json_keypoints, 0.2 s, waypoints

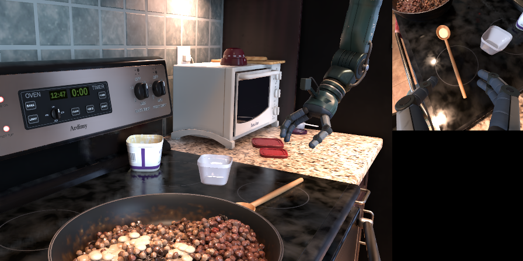R 303 -362 1038, 63 21 -74, 32 -95 1, 67, tips 0 -41 119, 10 40 121, -10 40 121. Camera 734 426 1253, -23 -95 -22, -97 23 2
{"arm": {"points": [227.1, -386.7, 1127.1, 289.4, -320.7, 1037.3, 317.1, -403.1, 1038.2], "thumb": [0.0, -41.1, 119.3], "index": [9.7, 40.2, 120.6], "middle": [-9.7, 40.2, 120.6]}}

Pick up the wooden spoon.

{"arm": {"points": [227.2, -384.8, 1124.4, 292.2, -320.7, 1035.1, 316.7, -404.2, 1035.5], "thumb": [0.0, -41.3, 120.0], "index": [9.7, 40.3, 120.8], "middle": [-9.7, 40.3, 120.8]}}
